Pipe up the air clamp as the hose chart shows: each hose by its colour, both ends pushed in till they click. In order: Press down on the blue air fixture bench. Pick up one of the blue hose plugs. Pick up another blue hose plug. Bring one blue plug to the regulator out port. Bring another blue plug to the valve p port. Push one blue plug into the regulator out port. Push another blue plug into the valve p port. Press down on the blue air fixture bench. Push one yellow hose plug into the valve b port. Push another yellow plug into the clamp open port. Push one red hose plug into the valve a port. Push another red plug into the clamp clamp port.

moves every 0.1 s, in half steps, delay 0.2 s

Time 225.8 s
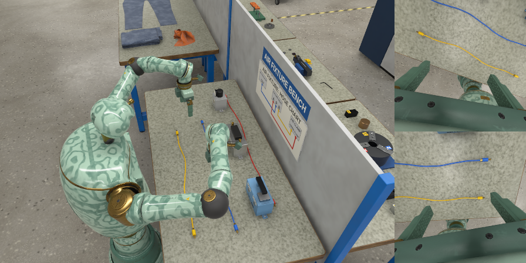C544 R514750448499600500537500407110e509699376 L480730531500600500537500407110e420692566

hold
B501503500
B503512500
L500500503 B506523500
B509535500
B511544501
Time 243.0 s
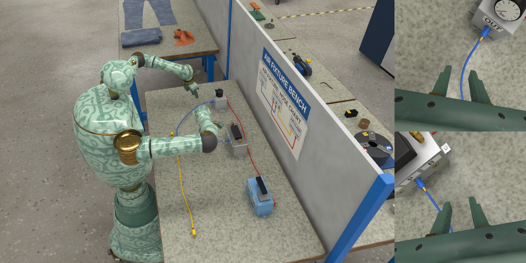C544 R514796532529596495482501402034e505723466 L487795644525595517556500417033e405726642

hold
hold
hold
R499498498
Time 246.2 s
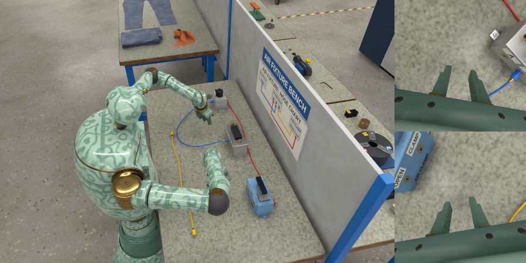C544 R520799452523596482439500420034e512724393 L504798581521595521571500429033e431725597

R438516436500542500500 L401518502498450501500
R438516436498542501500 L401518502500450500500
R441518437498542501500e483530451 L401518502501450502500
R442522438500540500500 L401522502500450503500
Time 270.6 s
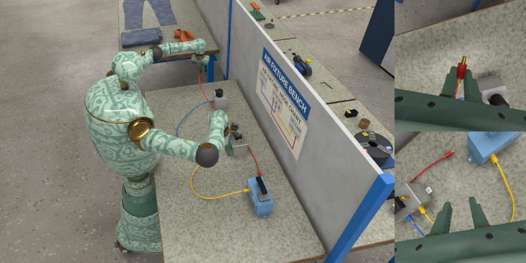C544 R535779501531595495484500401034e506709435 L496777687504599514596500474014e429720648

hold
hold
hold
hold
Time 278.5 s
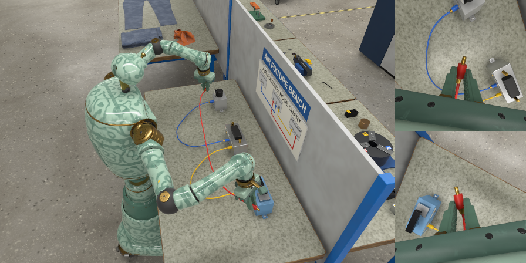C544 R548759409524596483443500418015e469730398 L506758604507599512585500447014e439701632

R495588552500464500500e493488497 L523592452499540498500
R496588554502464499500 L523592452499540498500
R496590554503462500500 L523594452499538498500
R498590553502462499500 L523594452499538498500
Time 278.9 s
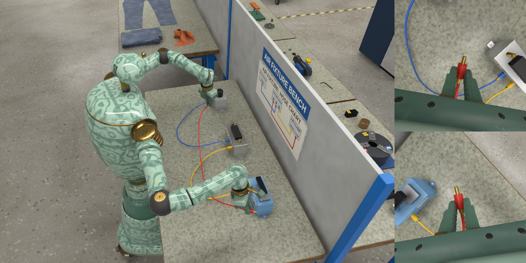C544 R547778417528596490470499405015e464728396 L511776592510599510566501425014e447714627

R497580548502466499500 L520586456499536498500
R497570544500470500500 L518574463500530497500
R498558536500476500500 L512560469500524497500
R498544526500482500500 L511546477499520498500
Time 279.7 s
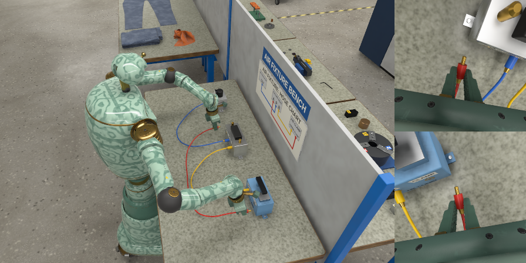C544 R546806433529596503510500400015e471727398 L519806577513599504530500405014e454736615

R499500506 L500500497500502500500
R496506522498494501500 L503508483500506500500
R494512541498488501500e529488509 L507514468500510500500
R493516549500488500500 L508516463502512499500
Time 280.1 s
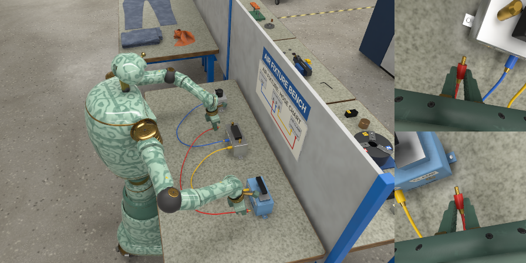C544 R546806434529596503510500400015e471727398 L518806576513599504530500405014e454737615

R495516548502488499500 L508516463500512500500
R503512535 L510514476500508500500
R508508519501496502500 L512508489500504500500
R511504509 L512506499
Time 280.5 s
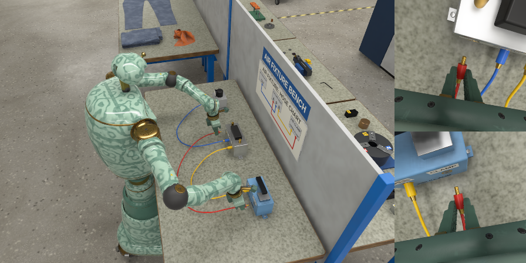C544 R545810443529596505518500402015e476726401 L520810569513599503522500402014e456739608

R510502503 L510502503
L506500501
R500498500499500498500
R500498500
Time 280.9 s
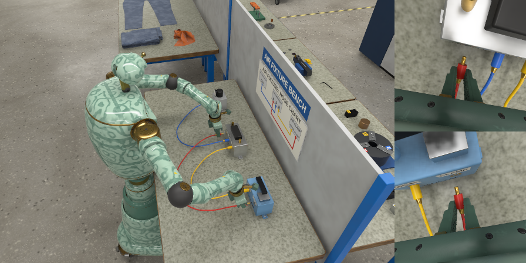C544 R547811446528596506520500402015e480725403 L523811568513599503520500402014e457741605

hold
L500498503
R507498500 L506498505
R514500500 L513496508
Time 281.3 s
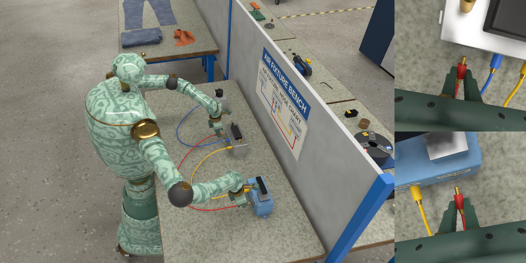C544 R547811446529596506520500402015e480725403 L523812568513599503520500402014e457741605

R517500500 L515498507
R514502500 L515502507
R513502501 L512504504
R511502502 L511502502
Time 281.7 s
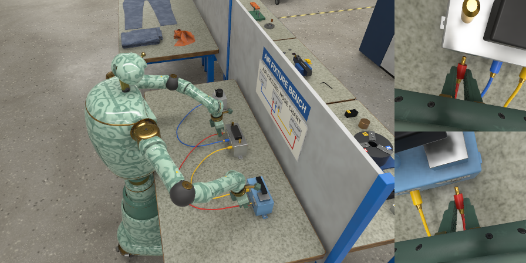C544 R550811446529596506520500402015e482725404 L525811569513599503520500402014e458741603

R512502504 L512500504500500497500
R514500502 L515500504
R512498504
hold
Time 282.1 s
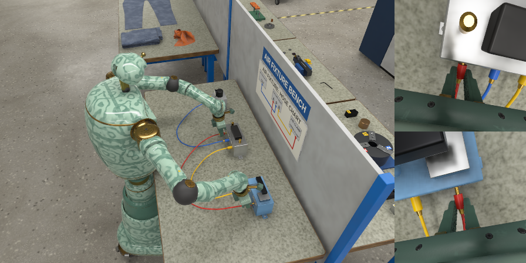C544 R552812446528596505520500402015e485725405 L528812570513599503520500402014e458742601

hold
hold
R511498502502498496500 L510500503
R518498504501498494500 L515500504500500497500
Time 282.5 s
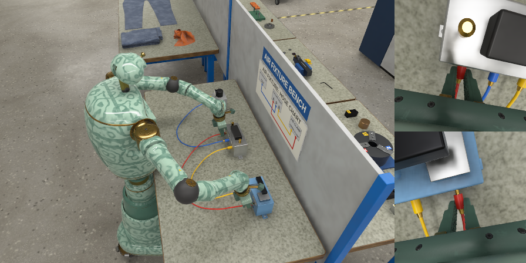C544 R553812446528596505520500402015e486725406 L529812570514599503520500402014e459742600

R521500505 L519502506501500494500
R523500505501500494500 L525502507
R526500506 L527502508501500494500
R531500505501500494500 L526502506
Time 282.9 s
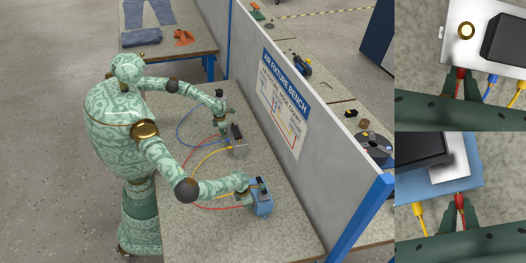C544 R554812446529596506520500402015e487725407 L530812570515599503520500402014e459742598

R531500505 L526502506503500493500
R526500506 L527502508
hold
L527502508501500494500
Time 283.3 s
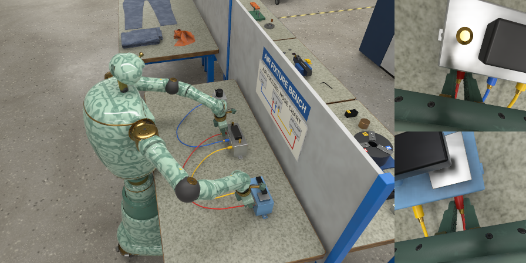C544 R555812446529595506520500402015e488725407 L531812570515599503520500402014e459742596

hold
hold
R515500504 L516502506499500496500
R506498501500500497500 L507500503500500497500
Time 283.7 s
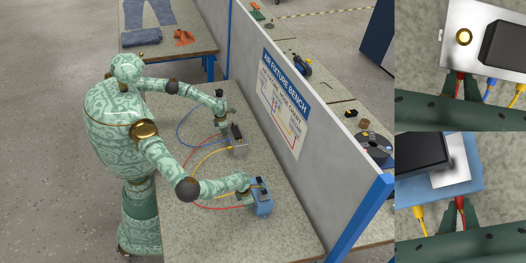C544 R555812446529596506520500402015e488725408 L531812571514599503520501402014e460742595

R500498500500500500500 L500500503500500500500
R496498501 L496500501
R496498501500500500500 L496500501500500500500
hold
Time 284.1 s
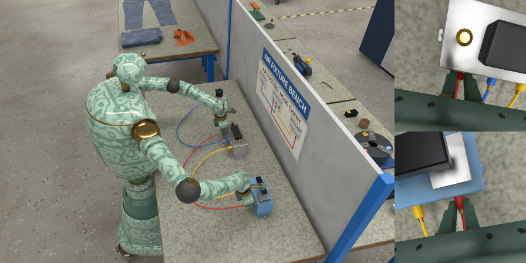C544 R555812446529596506520500402015e487725407 L531812570514599503520500402014e459742598

hold
R499498498500500500520 L500498503501500502520
R500496500 L500496503
R493486500 L493486500
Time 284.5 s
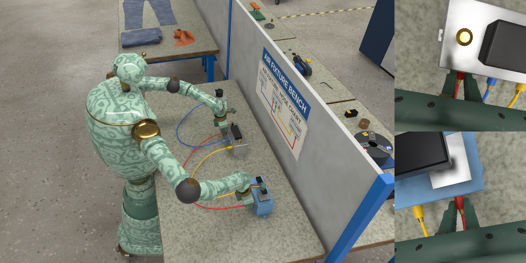C544 R555812446529596506520500402016e487725406 L531812570514599503520500402014e459742599

R482470498 L482472496
R471450494 L472452495
R460436492 L461434493e492456547
R446424489e432508467 L444424490e488444555
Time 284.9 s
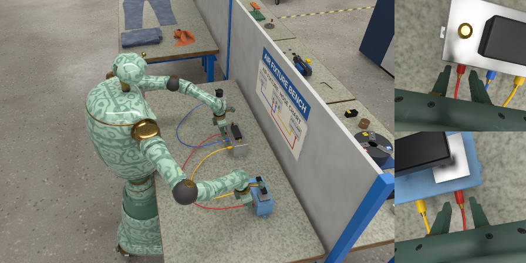C544 R553808446529596505520500402035e484725405 L528808570514599504520501402034e459740601

R432422487 L432422487
R429428486 L429428486
R434440486 L433438489
R445452488 L444450490
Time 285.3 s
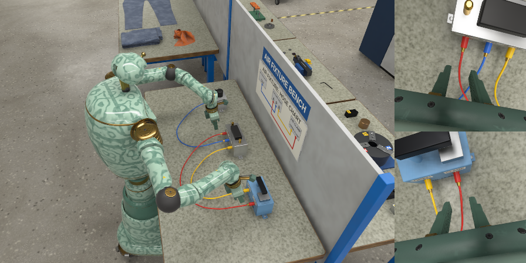C544 R541792444529595506520500402035e470726398 L516792568515599503520500402034e456730612

R457464491e460488492 L458462493e495478511
R478480496 L477480495e494482509
R492494499 L492494499
L498498501
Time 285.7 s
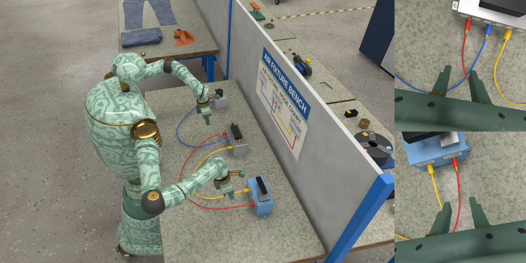C544 R530782441529595505520500402035e457725394 L506782565514599503520500402034e453722618

R500500500
hold
hold
hold
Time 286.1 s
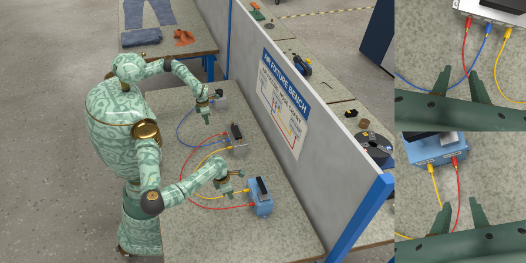C544 R530782441529596506520500402035e456725394 L506782566514599503520500402034e453720619

hold
hold
hold
hold
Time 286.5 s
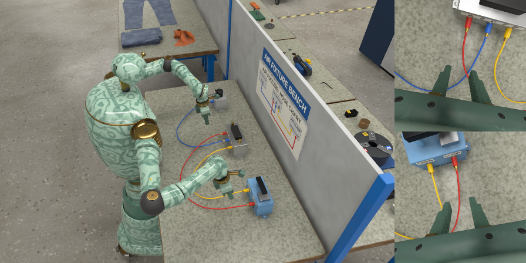C544 R530782441529596506520500402035e456725394 L506782566514599503520500402034e453720619

L500500500
hold
hold
hold
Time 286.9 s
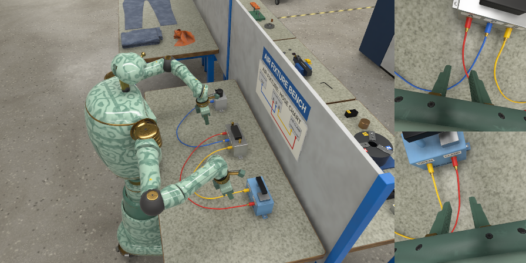C544 R530782441529596506520500402035e456725394 L506782566514599503520500402034e453720619

done
